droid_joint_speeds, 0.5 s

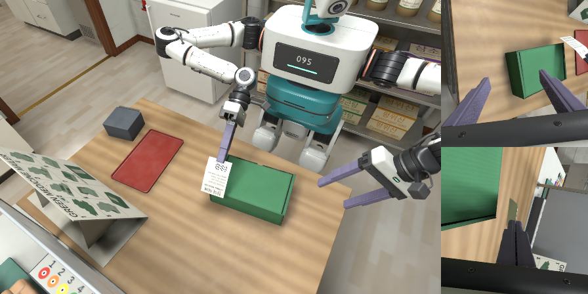R joints 99 40 -100 134 -144 81 3, 508 -93 976, 81 13 -57, 56 10 82, 0. L joints 130 70 -123 107 -53 63 38, 467 237 1002, 21 -55 -81, 11 -81 58, 90. Torso joints 304. Base. Camera 904 176 1620, -52 -36 -77, -53 85 -4

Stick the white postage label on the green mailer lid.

[-0.10, -0.60, 0.00, 0.00, -0.02, 0.46, 0.40, 0.87, 0.00, 0.00, 0.00, 0.00, 0.00, 0.00, 0.01, 0.30, -0.003, 0.000, 0.000, 0.000]
